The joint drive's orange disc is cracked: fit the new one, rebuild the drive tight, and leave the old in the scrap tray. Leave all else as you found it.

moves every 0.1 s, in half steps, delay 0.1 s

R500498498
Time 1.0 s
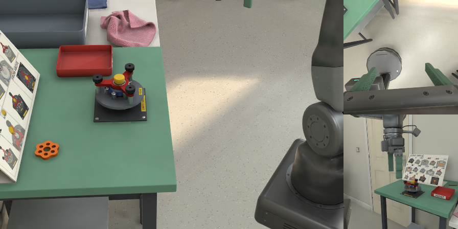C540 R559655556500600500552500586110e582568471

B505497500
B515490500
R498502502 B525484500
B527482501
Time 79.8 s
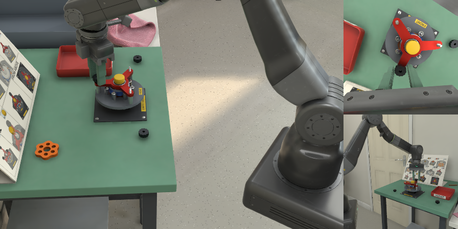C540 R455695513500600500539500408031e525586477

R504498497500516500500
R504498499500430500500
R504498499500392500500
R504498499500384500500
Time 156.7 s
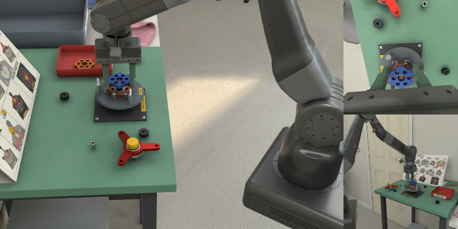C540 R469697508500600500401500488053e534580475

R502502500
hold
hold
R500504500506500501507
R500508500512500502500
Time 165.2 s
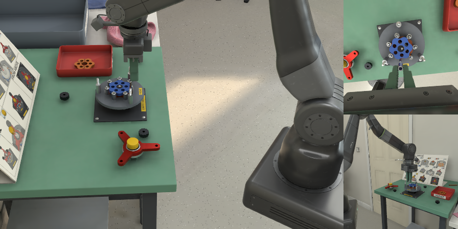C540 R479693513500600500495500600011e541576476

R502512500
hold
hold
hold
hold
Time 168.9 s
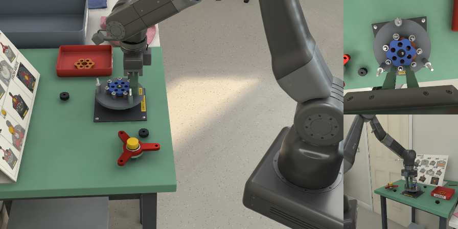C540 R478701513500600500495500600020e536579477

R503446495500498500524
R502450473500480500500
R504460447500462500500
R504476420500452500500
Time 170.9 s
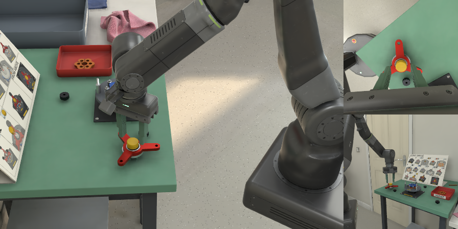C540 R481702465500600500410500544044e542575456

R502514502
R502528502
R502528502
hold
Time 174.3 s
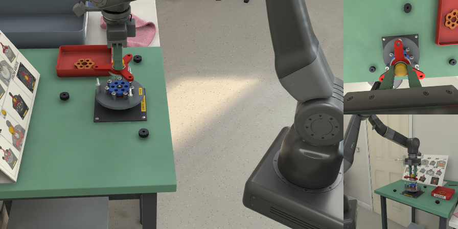C540 R469684514500600500492500600027e539578476

R502524498
R502514498
R502502500
hold
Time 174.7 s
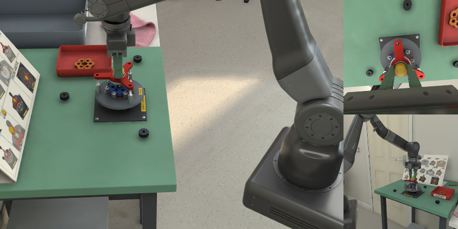C540 R469690514500600500492500600027e536579476

hold
hold
R502498500500502500500
R502500500
R502504500
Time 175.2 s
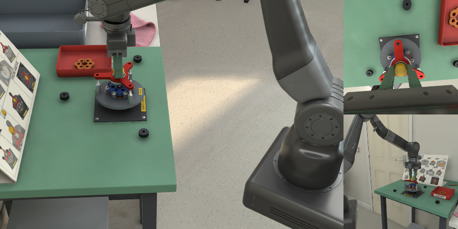C540 R469690514500600500493500600027e536579476

R502508500
R502510500
R502510500
R502508500
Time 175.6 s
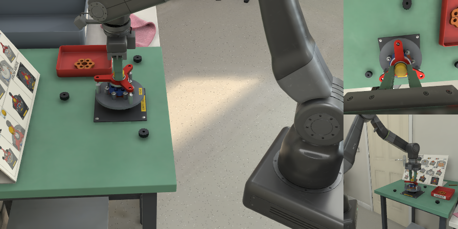C540 R469692514500600500493500600027e535580477

R502508500
R502510500
R502510500
R504508499
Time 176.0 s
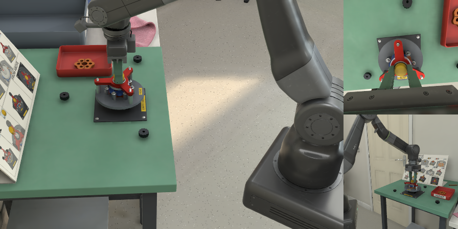C540 R469695514500600500493500600027e534581477

R504504497
R502500500
hold
hold
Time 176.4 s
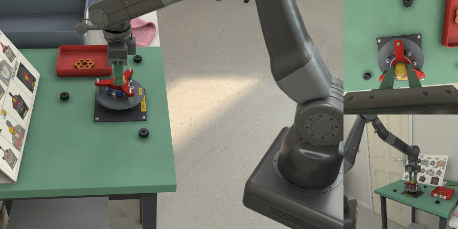C540 R469696514500600500493500600027e533581477

R502498500500500502515
R502500498
hold
hold
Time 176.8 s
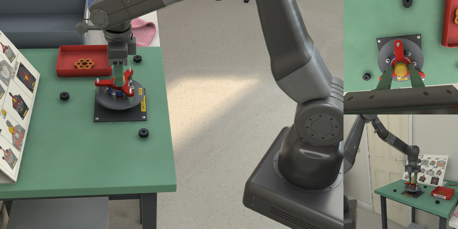C540 R469696514500600500493500600042e533581477

R502498500
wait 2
R502482500
R498466500500500500494
R476460504
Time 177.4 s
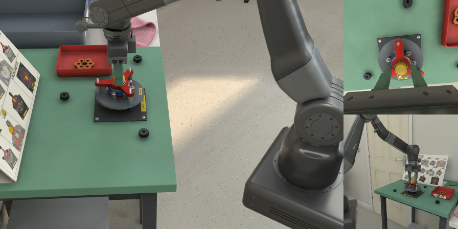C540 R469693514500600500493500600042e534580477

R451464507
R427478509
R411492511
R405504512
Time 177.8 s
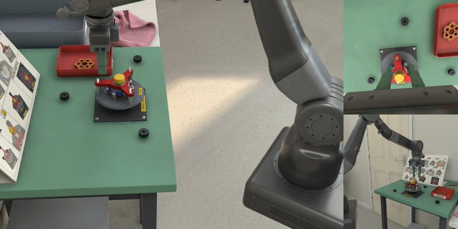C540 R456687515500600500493500600036e530583477

R407514512500500500500
R417534510
R428554509
R452572505
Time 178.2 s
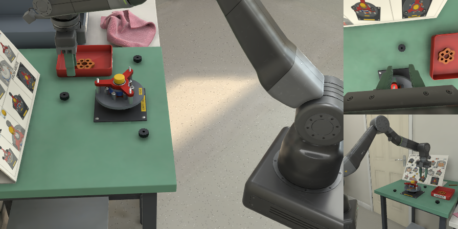C540 R434695518501600500493500600036e510599481

R474580504
R490566501500498502500
R500546500
R504522499
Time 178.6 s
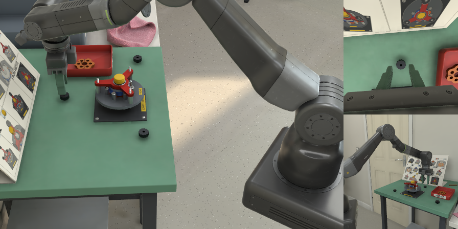C540 R430709519500600500492500600036e504607483

hold
hold
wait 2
R502502502
R502508502
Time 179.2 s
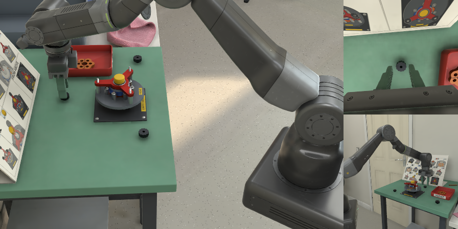C540 R430710519500600500492500600036e504608483

R502522502
R502530502
R502520500
hold
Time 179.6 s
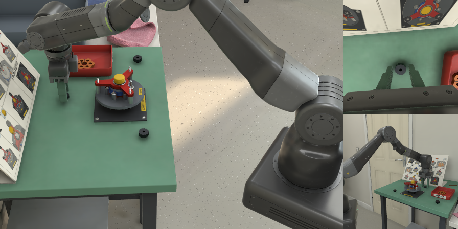C540 R430715519500600500492500600036e502610483

hold
R502498500500500500483
hold
hold
hold
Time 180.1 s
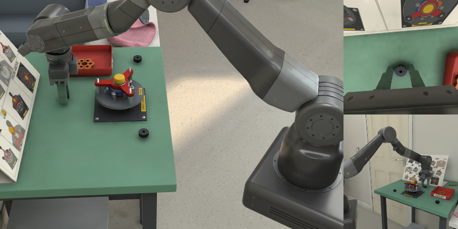C540 R430716519500600500492500600036e502610483

hold
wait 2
R502498502500500500494
hold
R502498500
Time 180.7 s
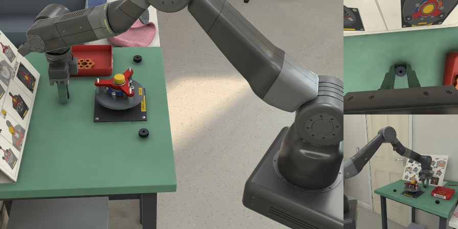C540 R430716519500600500492500600025e502610483

hold
R502496500
R502492500
R502484500500496500500
R502462500500466500500
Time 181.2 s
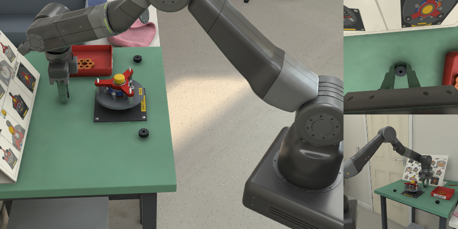C540 R430714519500600500490500600025e502609483

R502440500500434500500
R502424500500414500500
R506418499500404500500
R518420497500402500500
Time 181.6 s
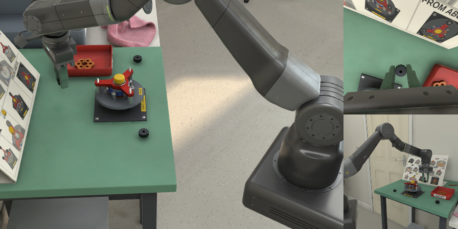C540 R430699519500600500434500576025e507603482

R531426493500402500500
R553444488500400500500
R570466484500400500500
R578484480500402498500
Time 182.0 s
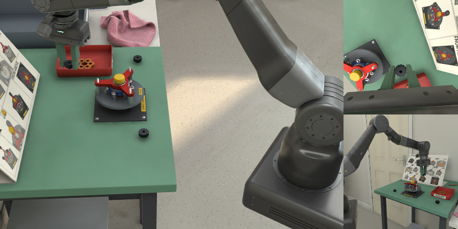C540 R439687517499600500402499519025e515595480

R578498480500404498500
R562516485500412500500
R543530490500428500500
R521526495500458500500
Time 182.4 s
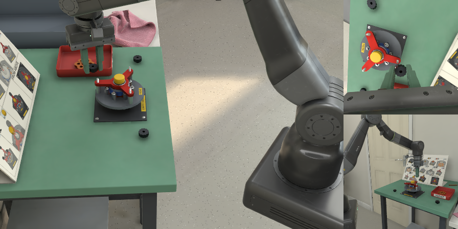C540 R454690513500600500416500446025e526585477

R506512499500486500500
R502502500
hold
hold
R502500500
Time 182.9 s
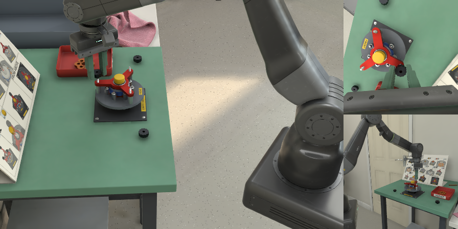C540 R455692513500600500419500441025e526585477

hold
R504504499500488500500
R504508499500468500500
R502510500500456500500
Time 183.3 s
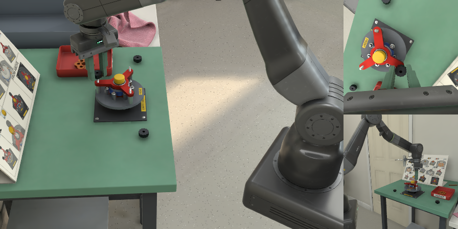C540 R455693513500600500426500432025e526586477

R502510500500452500500
R502508500500456500500
R502504500500474500500
hold
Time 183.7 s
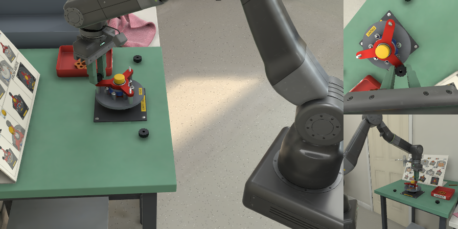C540 R455695513500600500448500414025e525586477

hold
R502500500500548500500
R502500500500598500500
R502500500500614500500
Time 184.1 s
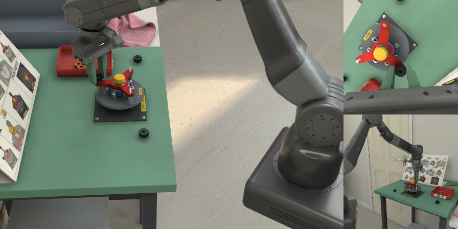C540 R455695513500600500429500429025e525586477

R502500500500614500500
R502500500500614500500
R502500500500616500500
R504500499500616500500
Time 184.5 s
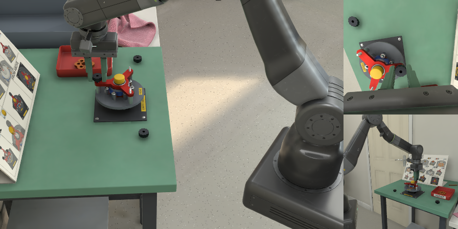C540 R455695513500600500400500509025e525586477

R504500499500614500500
R504500499500614500500
R504500499500616500500
R504500499500616500500
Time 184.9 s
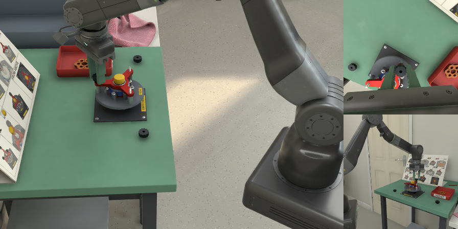C540 R455695513500600500454500589025e525586477

R504500499500616500500
R504500499500616500500
R504500499500614500500
R504500499500614500500
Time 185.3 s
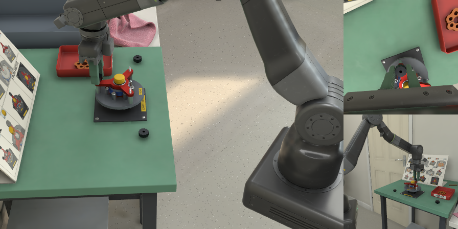C540 R455695513500600500530500596025e525586477

R504500499500616500500
R504500497500616500500
R504500497500614500500
R504500497500614500500
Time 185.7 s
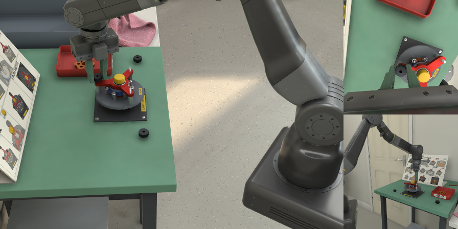C540 R455695513500600500593500538025e525586477

R504500497500616500500
R504500497500616500500
R504500497500614500500
R504500497500614500500
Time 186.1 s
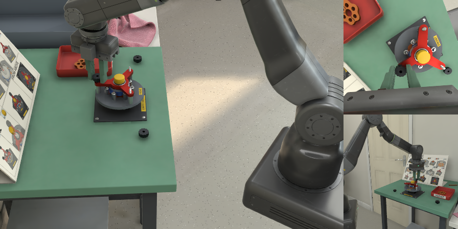C540 R455695513500600500588500452025e525586477

R502500498500616500510
R502500498500616500507
R502500498500598500500
R502500498500516500500
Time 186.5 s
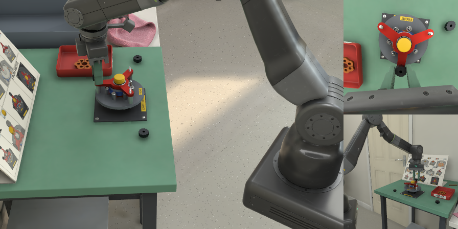C540 R455695513500600500520500402028e525586477

R502500500500430502500
R502498502500392502500
R502498502500384500500
R502498500500384500500
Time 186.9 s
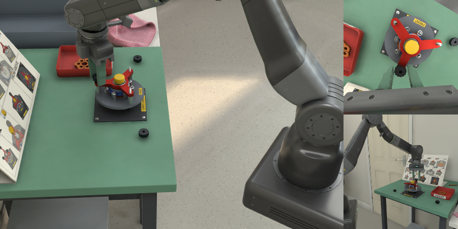C540 R455695513500600500565500424032e525586477

R502498500500386500500
R502498500500386500500
R502500500500384500500
R502500500500384500500
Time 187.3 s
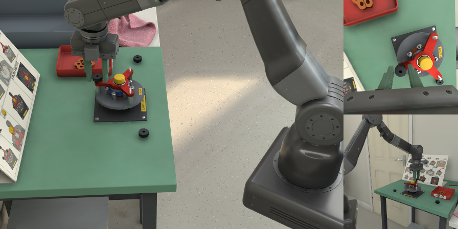C540 R455695513500600500600500502032e525586477

R502498500500386500500
R502498500500386500500
R504498499500384500500
R502498500502384500500
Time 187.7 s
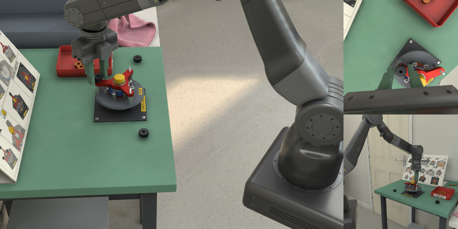C540 R455695513500600500562500579032e525586478

R502498500502386500500
R502498500500386500500
R502498500500384500500
R502500500500384500500
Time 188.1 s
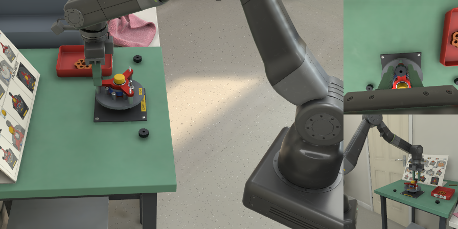C540 R455695513500600500467500595032e525586477

R502500500500386500500
R502498500500386500500
R502498500500384500500
R502498500500384500500
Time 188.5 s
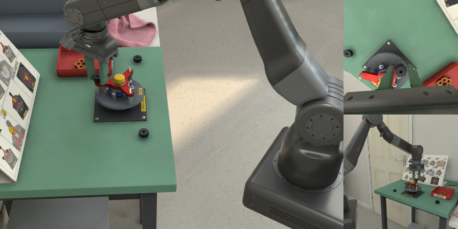C540 R455695513500600500406500534032e525586478

R502498500500386500500
R502498500500386502500
R502498500500386502489
R502498500500386500500
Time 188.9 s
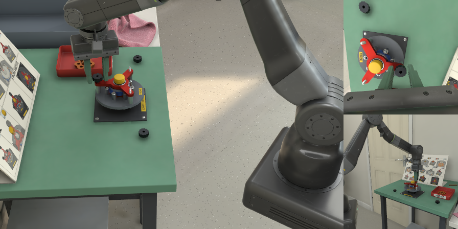C540 R455695513500600500414500449032e525586477

R502498500500400500500
R502500500500482500500
R502498500500570500500
R502498500500608500500
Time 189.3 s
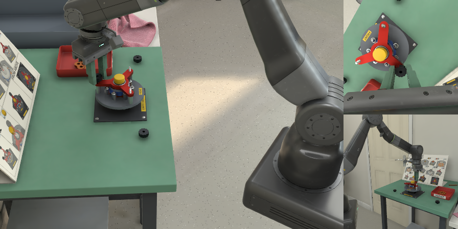C540 R455695513500600500422500437025e525586477

R502500500500616500494
R502500500500616500500
R502500500500616500500
R504498499500616500500
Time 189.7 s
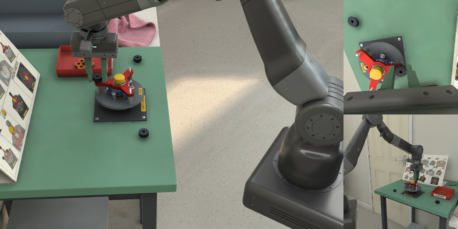C540 R455695513500600500402500521025e525586478

R504498499500614500500
R504498499500614500500
R504498499500616500500
R504500499500616500500
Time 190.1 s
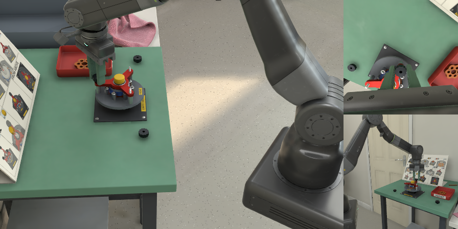C540 R455695513500600500444500583025e525586477

R504500499500614500500
R504498499500614500500
R504498499500616500500
R504498499500616500500
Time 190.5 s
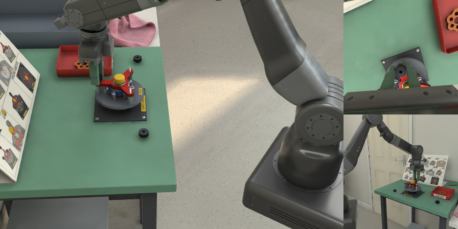C540 R455695513500600500540500592025e525586477

R504498499500616500500
R504498497500614500500
R504500497500614500500
R504498497498616500500
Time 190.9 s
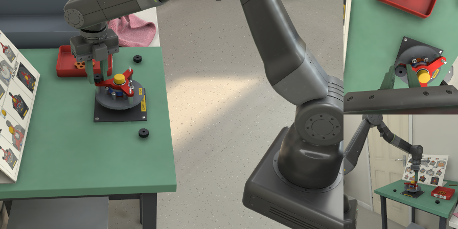C540 R455695513500600501596500528025e525586477

R504498497498616500500
R504498497500614500500
R504498497500614500500
R504498497500616500500
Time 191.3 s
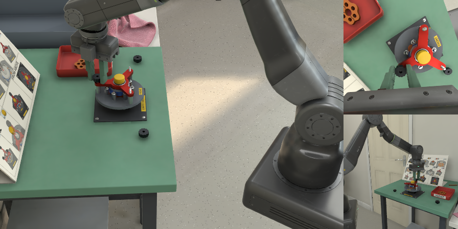C540 R455695513500600500588500452025e525586477

R502498498500616500500
R502498498500614500500
R502498498500606502510
R502498498500566502506
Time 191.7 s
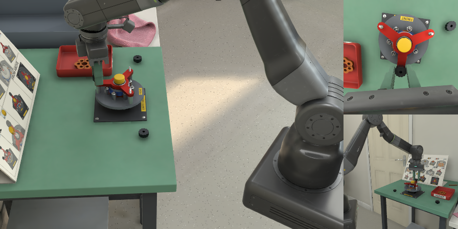C540 R455695513500600500520500402025e525586477

R502498500500524500500
hold
hold
hold
